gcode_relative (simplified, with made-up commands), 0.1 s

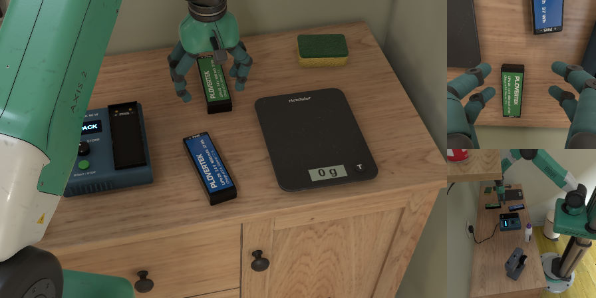R 602 -111 87, 0 0 -100, -42 91 0, 76, tips 18 -46 147, 18 46 147, -18 46 147, -18 -46 147. Camera -159 -265 805, 65 11 -75, 16 -99 -1

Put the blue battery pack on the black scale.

G91 G1 X-22.9 Y-3.0 Z0.2 A0.0 B-0.2 C1.1 S76.6
